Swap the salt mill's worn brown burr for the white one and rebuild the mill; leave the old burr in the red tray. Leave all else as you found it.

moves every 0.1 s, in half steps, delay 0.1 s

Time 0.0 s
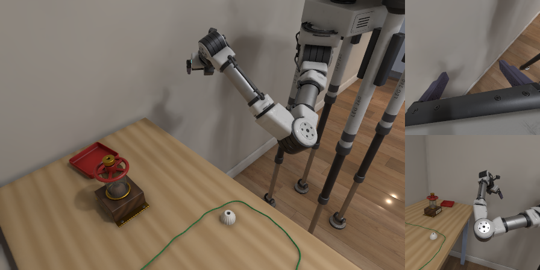C538 R502608488491567573599501512110e569622405

hold
E510499
E535496
E569491
E597488
E608487
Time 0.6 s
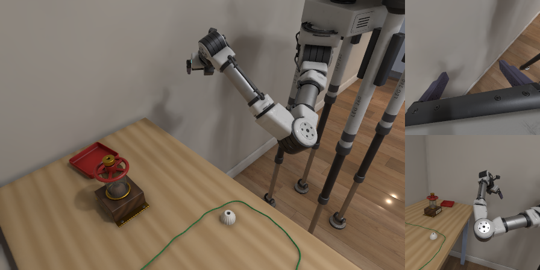C538 R502608488491567573599501512110e569622405

E597488
E567492
hold
hold
hold
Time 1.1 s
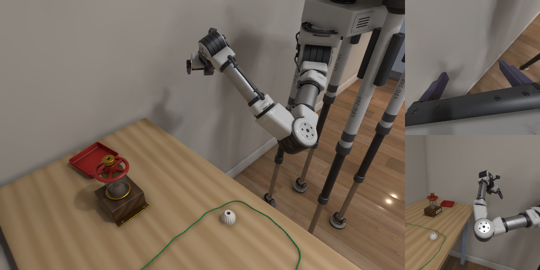C538 R502608488491567573599501512110e569622405

hold
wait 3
B506498500
B519495500
B534492500
B547489501
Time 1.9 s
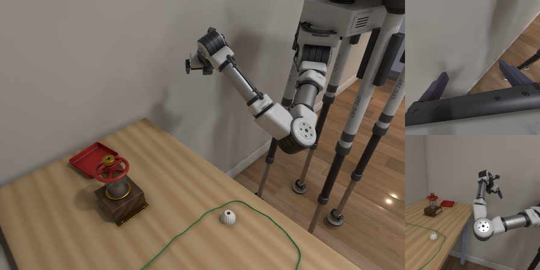C538 R500608488491567573599501512110e566622405

B555486501
B558485501
B556486500
B548489501
B536492501
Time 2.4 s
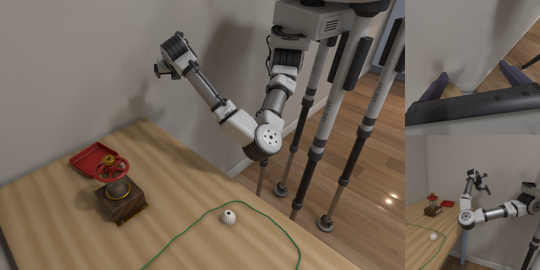C538 R472608480491567573599500512110e539622398

B521495500
hold
hold
hold
hold
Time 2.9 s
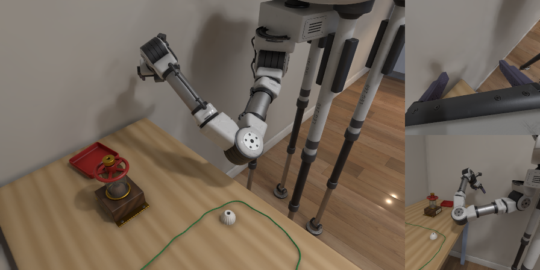C538 R462608478491567573599500512110e529622395

hold
hold
hold
R496498487494508514500
R491498472489516531460
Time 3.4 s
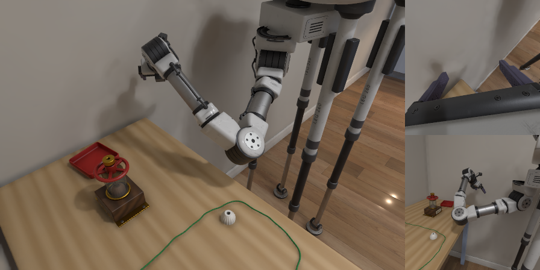C538 R463608478491567573599501511110e529622395

R486496455480526548460
R482494442473536561460
R477492432465544567500
R477492426459550567460e516490490
R477492424453554564467e514482489
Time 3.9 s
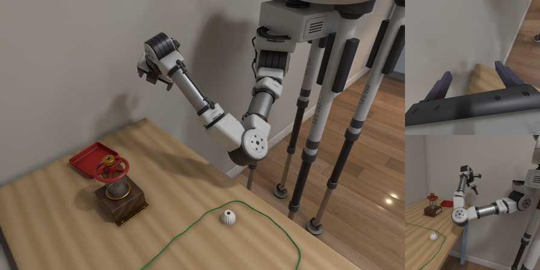C538 R458607464476575562585547477086e532623394

R477492424449556559500e510480490
R479492422446560554500e507472490
R479492422443562548500e523452480
R480492421441566542500e524444479
R480490418439568535500e527436479
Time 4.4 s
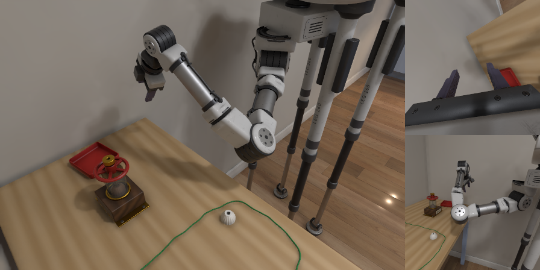C538 R453605444464584541530552420060e535616391

R480490418439572530500e523434483
R482490417439574524500e513444490
R482490417441578517500e518432490
R480490415442580510500e510430493
R482490414445582504500
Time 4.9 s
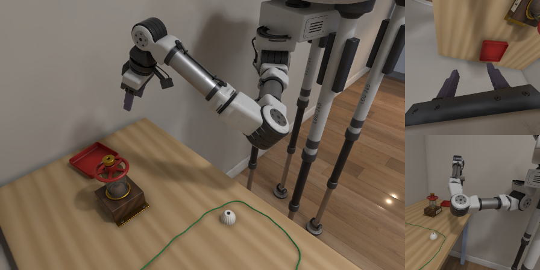C538 R448602422464591518462504408060e540600387

R483490415448586499500e500430503
R483490415450590493500e497426506
R484488414455592489500e496422510
R483488415462594484500e480442514
R482488414467594482500e470448518
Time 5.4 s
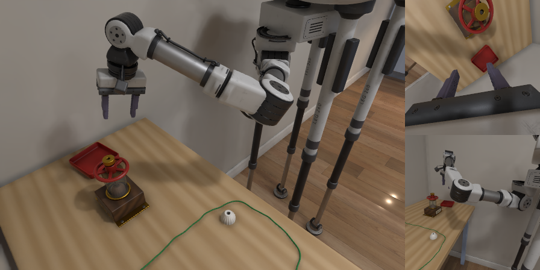C538 R443600400476597502408478467060e540582388

R483490415475594480500e463450523
R483490418480594480500e455458526
R486490429487584482500e452474526
R489496446494574483500e451486524
R494506466497568486500e460498517
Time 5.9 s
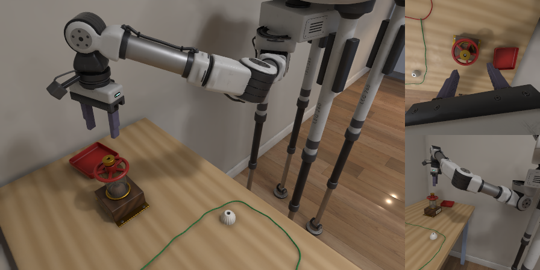C538 R440597379491600497411494546060e529571394

R499516484499564487500e472504511
R501518496501552490500e484506507
R500514503501536493500
R501508501501520496500
R500504500
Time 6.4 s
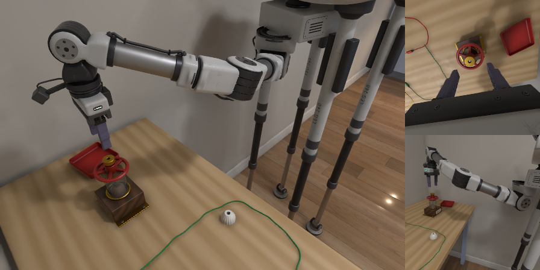C538 R439600376500600500440500580060e523571397

hold
hold
R501512499500506500492
R504526496500514500500
R506536494500520500500
R504540493501522501500
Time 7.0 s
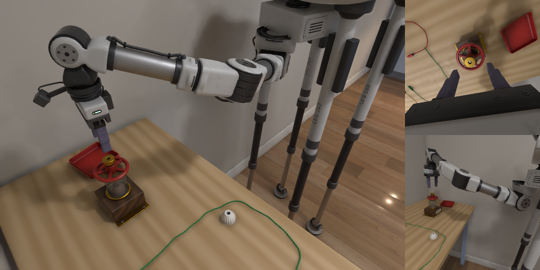C538 R440603376500600500445500584055e523573396

R503544494501518501500
R503546497500512500500
R501540499500506500500e511518492
R501530499e508508494
R500516500e506506497
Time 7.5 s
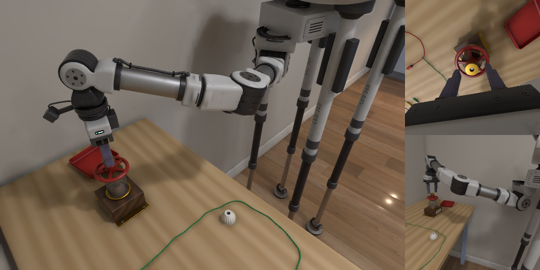C538 R441614375500600500457500590052e526579393

hold
hold
R500500500500500500466
hold
hold
hold
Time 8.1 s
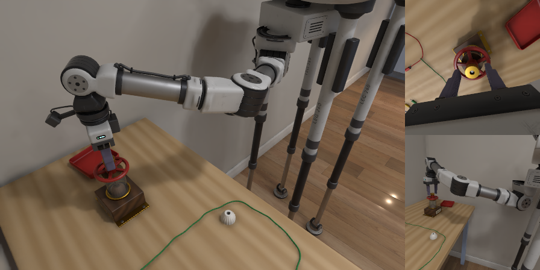C538 R441616375500600500457500590052e526580393

hold
hold
hold
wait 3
R500500500500454500500
R500500500500410500500e500500500
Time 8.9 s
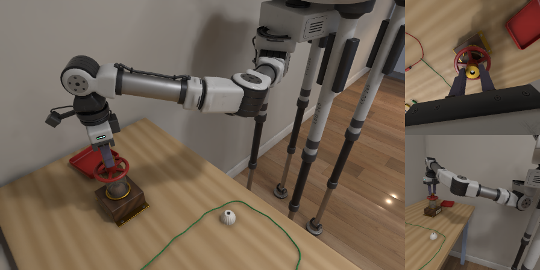C538 R441616374500600500455500589028e526580393

R499500501500386500500
R499500501500384500500e501494501
R499500501500384500500
R499500501500384500500
R499500501500384500500e504494501
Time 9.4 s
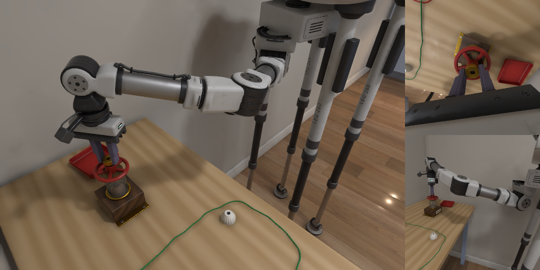C538 R441616374500600500401500511027e526579393

R499500501500384500500
R499500501500384500500
R499500501500384500500e504496501
R499500501500384500500
R499500501500384500500
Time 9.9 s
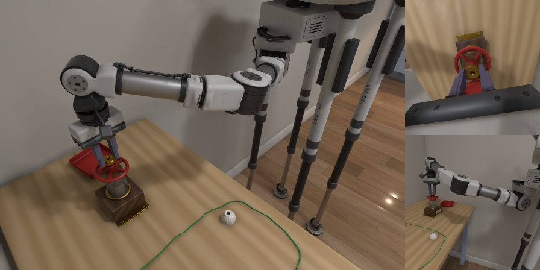C538 R441616374500600500440500420027e527578393

R499500501500386500500e503498500
R499500501500386500500
R499502501499384501500e503492500
R499502501500384500500
R499502501500384500500
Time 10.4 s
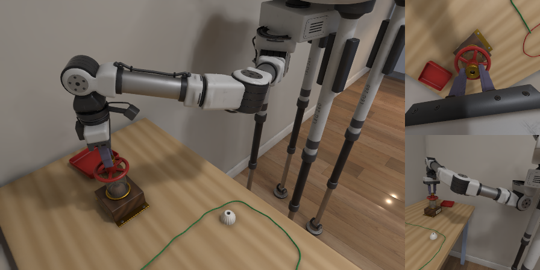C538 R441615375500600500537500407027e527577393

R499502501500384500500e503496500
R499502501500384500500
R499502501500386500500e501492501
R499502501500386500500
R499502501500384500500
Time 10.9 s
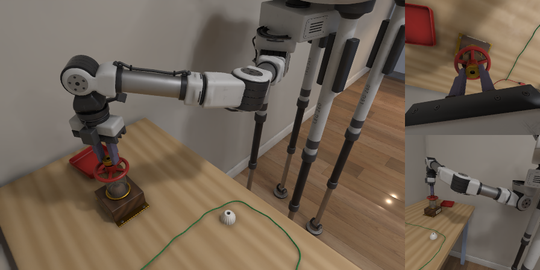C538 R441615375500600500599500483027e527576393

R499502501500384500500e504494501
R499502501500392500500
R499502501500430500500
R499502501500472500500
hold
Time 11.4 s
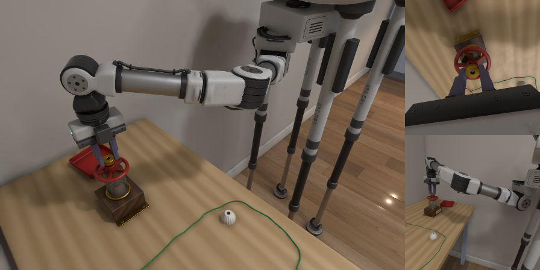C538 R441615374500600500579500561027e527575394

hold
R500500500500500500500
hold
hold
hold
R500500500500500500510
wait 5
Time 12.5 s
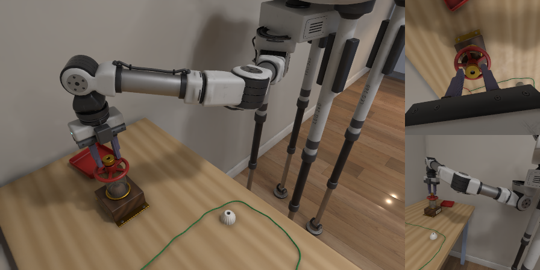C538 R441615375500600500579500562037e527575394

R500500500500502500500
R500502500500514500500
R503502500500532500500
R503502500500562500500
R501500499500590500500e501504499
R500500500500606500500
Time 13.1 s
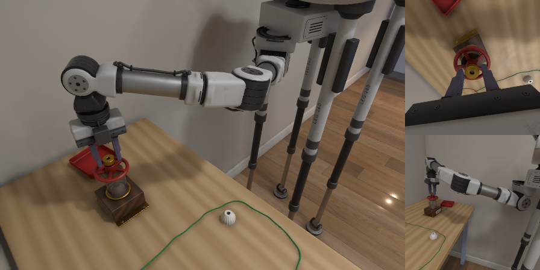C538 R441616375500600500591500542037e527576393

R500500500500612500500e500502500
R500500500500612500500
R500500500500612500500e500502500
R500500500500612500500
R500500500500612500500
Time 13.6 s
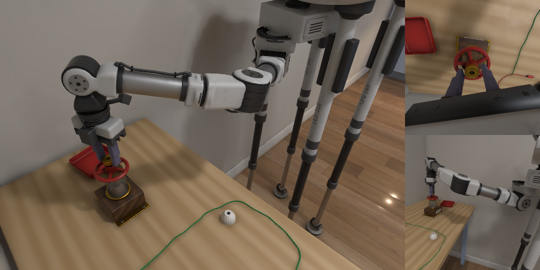C538 R441616375500600500586500449037e527577393

R500500500500612500500e496504499
R500500500499612499500
R500500500499612499500e501496501
R500500500500612500500
R500500500500612500500
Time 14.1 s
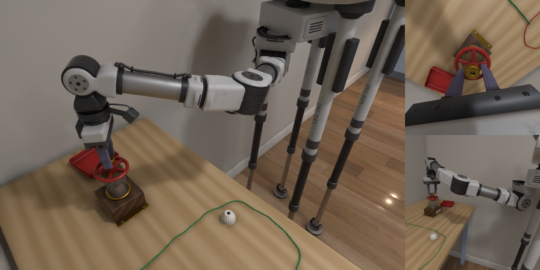C538 R441616375500600500503500400037e527578393

R500500500500612500500e499506499
R500500500500612500500
R500500500500612500500e500496500
R500502500500612500500
R500500500500612500500
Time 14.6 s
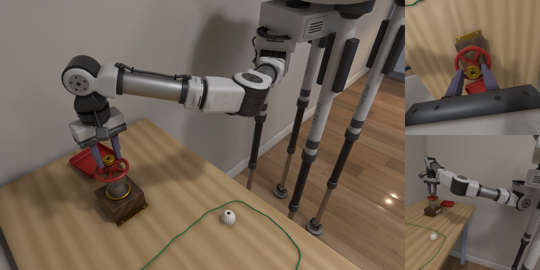C538 R441616375500600500418500443037e527579393

R500500500500612500500e497500500
R500500500500612500500
R500498500500610500500
R500500500500610500500e497500500
R500502500500612500500
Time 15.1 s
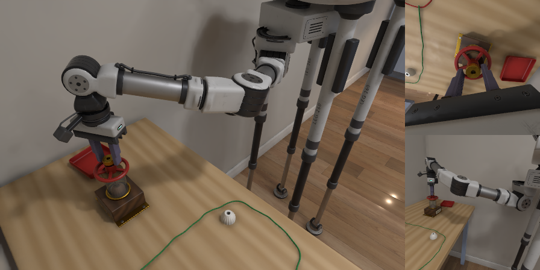C538 R441616374500600500407500538037e527580393

R500500500500610500500
R500500500500576500500
R499500499500534500500
R500500500
R500500500500500500481
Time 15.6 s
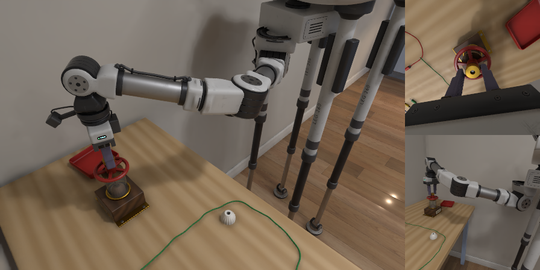C538 R441616374500600500457500590037e526581393

hold
hold
hold
R500498500500496500500
R500498500500462500500e503492500
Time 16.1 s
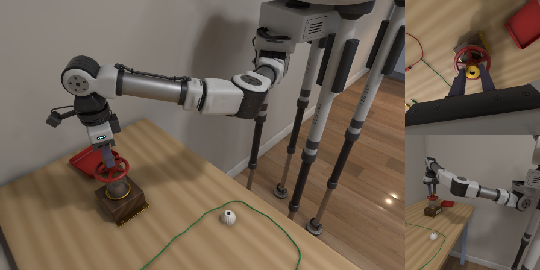C538 R441616375500600501457499590029e526581393

R500500500500420500500
R501500499500392500500
R501500499500386500500e500494500
R501500499499384499500
R501500499500384500500
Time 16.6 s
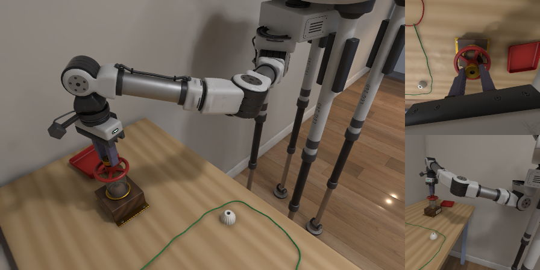C538 R441616375500600501410499544029e527580393

R501500499500384500500e503496500
R501500499499384499500
R501500499499384499500
R501500499500384500500e503496500
R501500499500384500500
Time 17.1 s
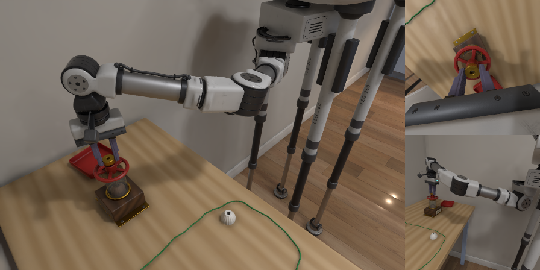C538 R441616375500600500416500446029e526579393

R504500499500384500500
R504500499500386500500e501494499
R503500500500386500500
R503500500500384500500e500492500
R503500500501384499500
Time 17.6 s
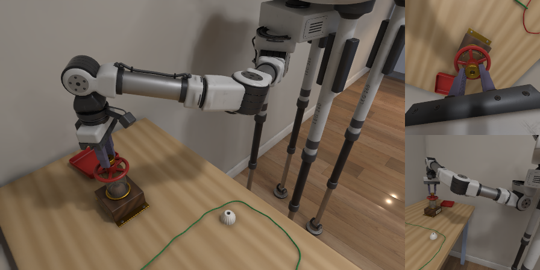C538 R441616374499600500503500400029e527578393

R503500500501384499500e501494501
R503500500501384499500
R503500500500384500500e500494500
R503500500500384500500
R503500500500384500500e503494500
